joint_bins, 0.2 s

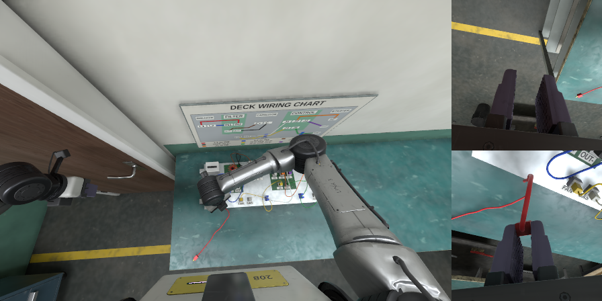R joints 61 10 -104 116 67 -90 74, 243 20 191, -17 -12 -98, 58 -81 0, 13. L joints 57 97 -75 132 81 -74 36, 300 450 337, 0 0 -100, 0 -100 0, 24. Torso joints 608. Base. Head -4 69. Camera 216 -3 851, 36 -2 -93, -6 -100 0

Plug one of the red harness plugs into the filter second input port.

133 153 120 138 90 149 107 0 128 128 128 128 128 128 128 65 128 128 128 128 128 128
